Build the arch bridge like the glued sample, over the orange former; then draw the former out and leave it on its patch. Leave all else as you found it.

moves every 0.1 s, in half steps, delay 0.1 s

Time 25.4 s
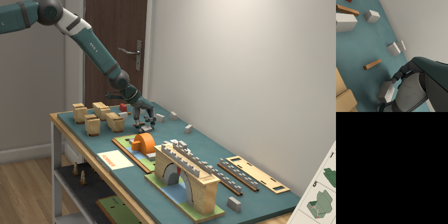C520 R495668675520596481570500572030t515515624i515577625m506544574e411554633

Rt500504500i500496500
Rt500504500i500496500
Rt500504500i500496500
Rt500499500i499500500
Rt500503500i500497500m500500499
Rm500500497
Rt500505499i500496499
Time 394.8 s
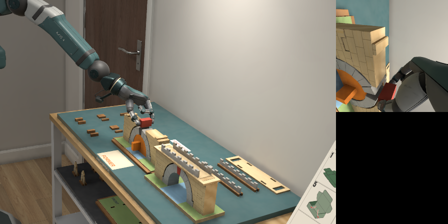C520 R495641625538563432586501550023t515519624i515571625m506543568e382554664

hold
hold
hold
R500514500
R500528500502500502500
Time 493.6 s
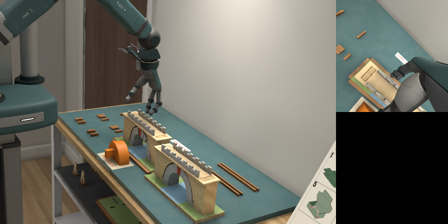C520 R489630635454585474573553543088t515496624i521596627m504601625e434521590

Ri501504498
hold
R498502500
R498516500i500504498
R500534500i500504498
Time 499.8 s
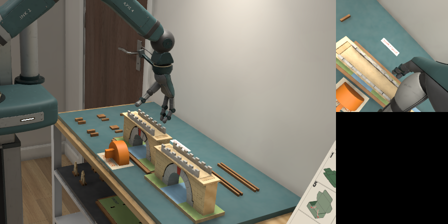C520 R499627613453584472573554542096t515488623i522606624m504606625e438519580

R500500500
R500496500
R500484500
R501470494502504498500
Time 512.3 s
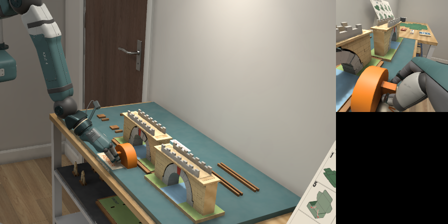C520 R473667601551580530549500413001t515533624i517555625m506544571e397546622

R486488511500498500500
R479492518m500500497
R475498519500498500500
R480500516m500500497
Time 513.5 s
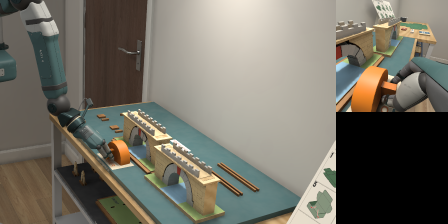C520 R467667606551581530551500414006t514530624i516558626m507544565e397543623

Rt501492500i499514500m500500504
Rt501497500i499507500m500500504
Rm500499505
Ri500499500
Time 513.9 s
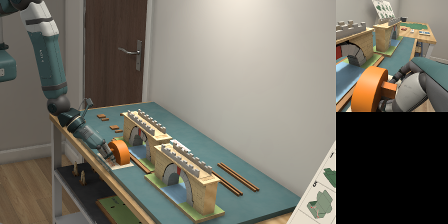C520 R467667606551581530551500414024t514520624i515573625m507544570e396543623

Rm500500503
hold
hold
R493488495
R484472491500502500500
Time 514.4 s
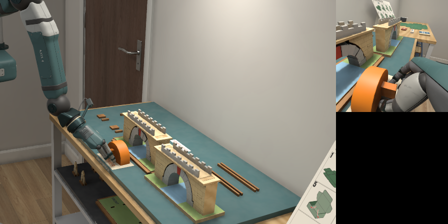C520 R467667606551581530551500414023t515520624i515573625m507544574e396543623

R475454486502506502500
R475442486507508503500t501494500i500507500
R489430496511508504500t501482500i500519500
R505426505514508508500t501473500i500526500
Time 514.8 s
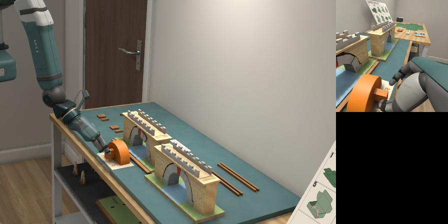C520 R463658603551580530547503412024t515520624i515574625m507544574e391534623

R512436508514506508500t500474499i500523499
R514454508511506504500t500482498i500516498
R509476504
R502494502502500502500
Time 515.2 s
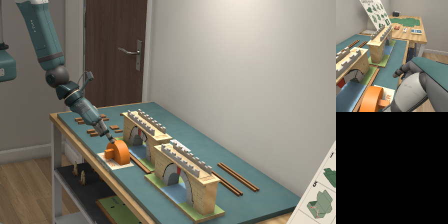C520 R464644605550579535542513410067t515491624i515602625m507544574e385523627

hold
hold
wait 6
R500498500
hold
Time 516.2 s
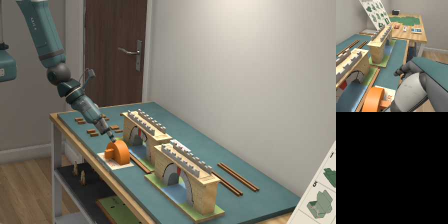C520 R465643605549580535542514410071t515488623i515605624m507544574e384523627

hold
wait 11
R516508511499498494500t500506501i500497501
R537516524498496486500t500518502i500489502
R559526536496494480500
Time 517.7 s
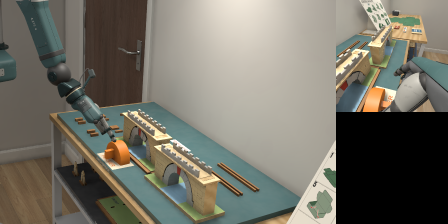C520 R466644606551579535543513410070t515489623i515605624m507544574e385524628

R571528544497492474500t500514500i500487500
R565526543498492476500t500511500i500490500
R553520535498494480500t500513500i500490500
R539510524499496486500t500514500i500488500
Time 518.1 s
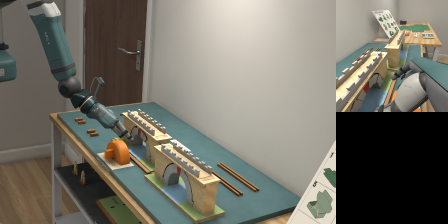C520 R480649614560571536549503413044t515508624i515589625m507544574e394534630

R525504516t500505500i500489500
R512500508t500502500i500489500
R503500504t500501500i500495500
R500500502500500500500i500496500
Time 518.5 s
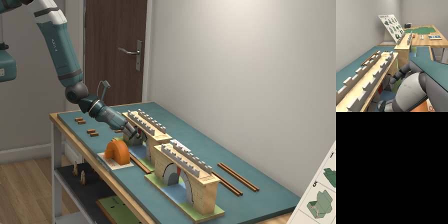C520 R486650618564567538551500414027t515518625i515576626m507544574e397539632

Rt500503500
R502500502t500506499i501491499
R505500503502500498500t500502500i500499500
R507500503
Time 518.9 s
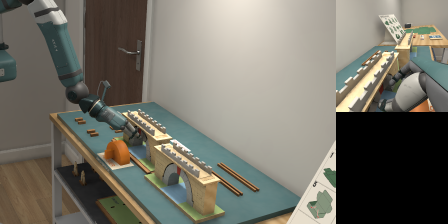C520 R487651618564567538551500414022t515521624i515572626m507544574e397539632

R507500503502500498500
R507500503
R505500503
R503500504500500498500
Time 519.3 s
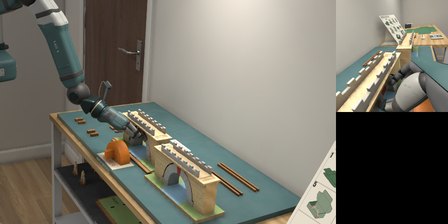C520 R488651619565566539551500414021t515521625i515572626m507544574e398540633

hold
hold
hold
R486498492500502500500
R471496483500504502500
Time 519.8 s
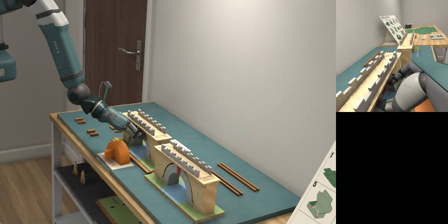C520 R489651620565565539551500414021t515521625i515572626m507544574e398541633

R454486472496502509500
R443476466489500516500t500495500i500506500
R448472469489498516500t500483500i500517500
R459478477492498514500t500472500i500528500
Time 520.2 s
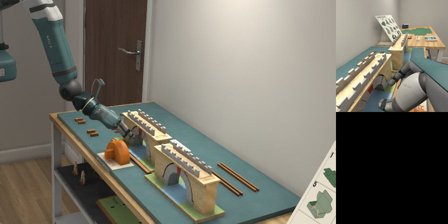C520 R479648614562570535550500413022t515521625i515573626m507544574e394534630

R477486486496498509500t500472499i500525499
R491494494t500481498i500518497
R497496496500500502500t500491498
hold
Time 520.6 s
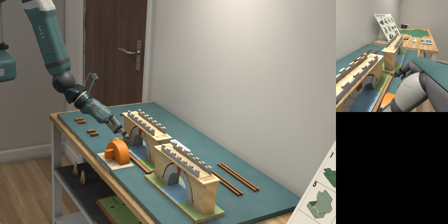C520 R473645611557576533551500414066t515491624i515602625m507544574e390528629

hold
hold
R495490519497494505500
R487480541494486511500
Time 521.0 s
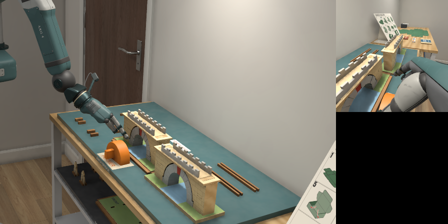C520 R473645610556576533550500414072t515488623i515605624m507544574e389528629

R479474565491478518500
R475474586490470524500
R473476596488466526500
R473478598488464524500
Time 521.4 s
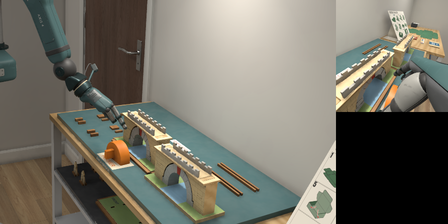C520 R469640623541584536563502423072t515488623i515605624m507544574e385520636

R473478600488462524500
R474478602488462524500
R474478604488460524500
R472480607488458523500
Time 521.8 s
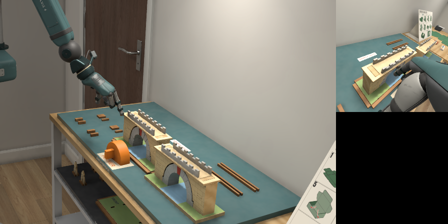C520 R461636644515593535581509442072t515488623i515605624m507544574e379513645

R472482607488456523500
R472480607488456523500
R473480609488456523500
R471480609487454521500
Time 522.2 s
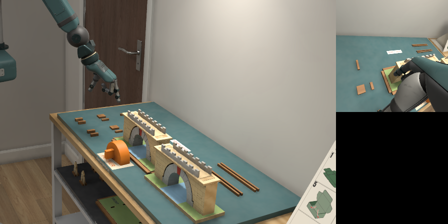C520 R454632665489596526593519469072t515488623i515605624m507544574e375510654

R471482609487454521500
R469482609487454521500
R469482609487452521500
R467482612487452519500
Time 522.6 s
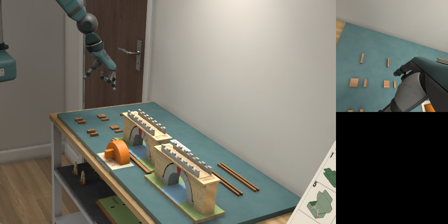C520 R447628687468594509595533500072t515488623i515605624m507544574e373509663

R467482612487452519500
R466484608487452519500
R466484604489454516500
R468486593491458516500
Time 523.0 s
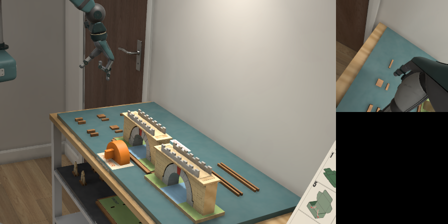C520 R441624706456589489585545526072t515488623i515605624m507544574e374513674

R480492556494474509500
R493498519
hold
hold
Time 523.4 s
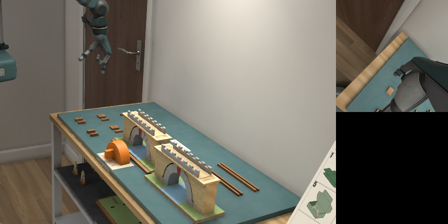C520 R435621721453584472572554543072t515488623i515605624m507544574e375516681

hold
Ri501501500m499500505
Ri503501500m499501521
Ri505500500m498522542
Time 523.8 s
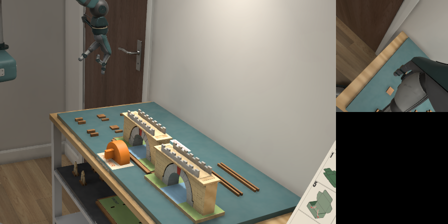C520 R435621721453584473572554543072t515488623i515605624m506544575e375516681

Ri505500500m498555545
Rm499555531
Ri502501500m500543511
Rm500520500
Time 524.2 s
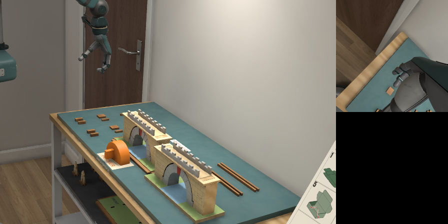C520 R435621721453584473573554543093t515488623i520605624m504586625e375516681

Rm500509499
hold
B505500500
B513500500
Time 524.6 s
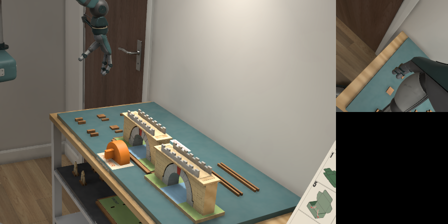C520 R435621721453584473573554543096t515488623i521606624m504606625e375516681

B522500500
B530500500
B538500501
B546500501
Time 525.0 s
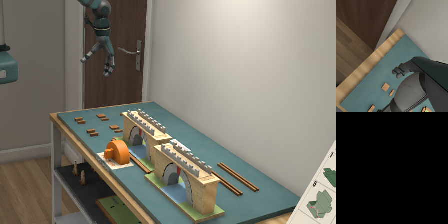C520 R440621714453584473573554543096t515488623i521606624m504606625e379516674

B553500501
B558500501
B562500501
B566500501
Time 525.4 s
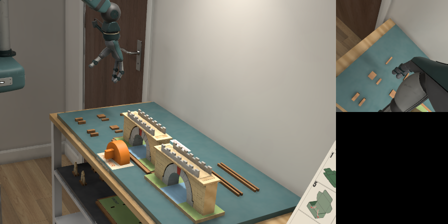C520 R450621697453584472572554543096t515488623i521606624m504606625e391516655

B569500501
B570500501
B569500501
B567500501
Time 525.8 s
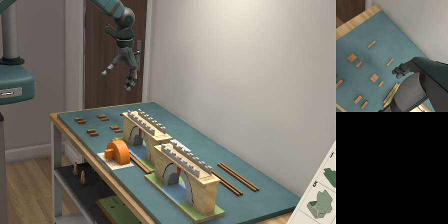C520 R466621669453584472572554543096t515488623i521606624m504606625e406516629

B565500501
B562500500
B557500500
B551500501
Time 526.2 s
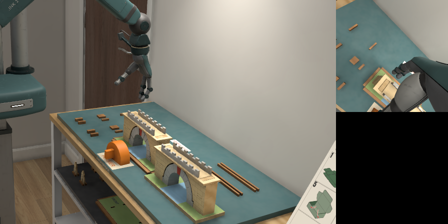C520 R481621645453584472572554543096t515488623i521606624m504606625e421516605

B544500501
B537500500
B529500500
B520500500
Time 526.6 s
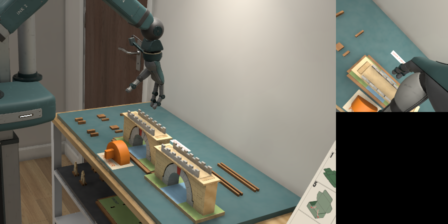C520 R491621628453584472572554543096t515488623i521606624m504606625e431516588

B510500500
hold
hold
hold
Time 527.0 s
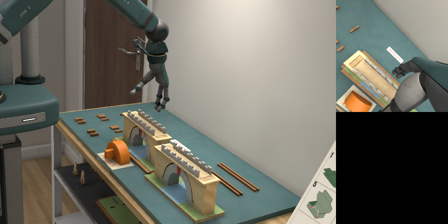C520 R494621623454584472572554543096t515488623i521606624m504606625e434516583

hold
R487510521
R473520543
R468526548500502500500
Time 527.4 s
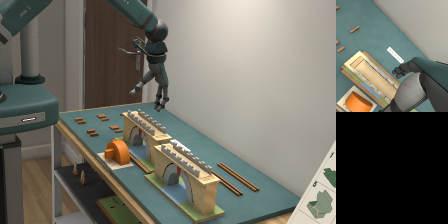C520 R493622625453584472572554543096t515488623i521606624m504606625e434517584

R473526539
R484526523
R492524514500500500500
R497514507
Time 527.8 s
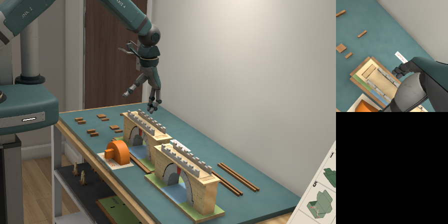C520 R488627633453584473572554543096t515488623i521606624m504606625e433519589

hold
hold
hold
hold
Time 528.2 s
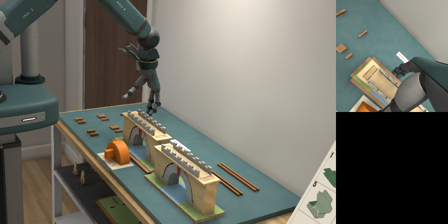C520 R487630634453584473572554543096t515488623i521606624m504606625e434520590

R500518498
R498538498
R500552498
R500560500
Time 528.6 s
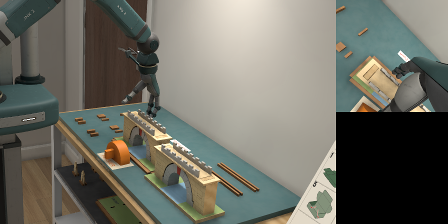C520 R487635634453584473572554543096t515488623i521606624m504606625e435522591

R500552500500502500500
R498540500
R500530498
R500520498
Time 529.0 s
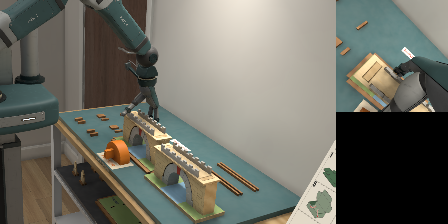C520 R487646634452584473572555542096t515488623i521606624m504606625e439527593

R495510497
R491502496
R489500496
R491500496
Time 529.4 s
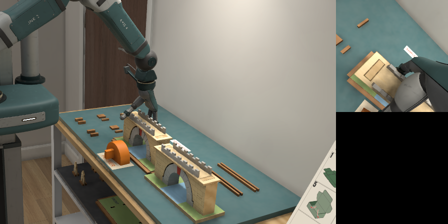C520 R486648634452584473572555542096t515488623i521606624m504606625e439528594

R493500495
R493500495
hold
hold
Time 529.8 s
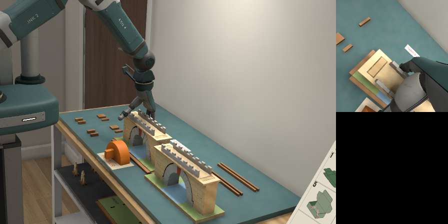C520 R484648633452584473572554542096t515488623i521606624m504606625e439527593

hold
R506498501
R514498498
R520498486
R524498473
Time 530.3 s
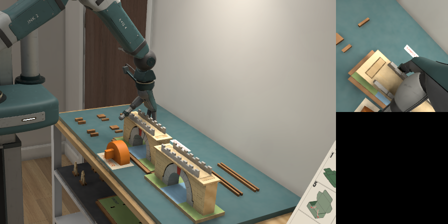C520 R486648633452584473572555542096t515488623i521606624m504606625e439528593

R530496454
R536496441
R534494441500500500500
R530494450
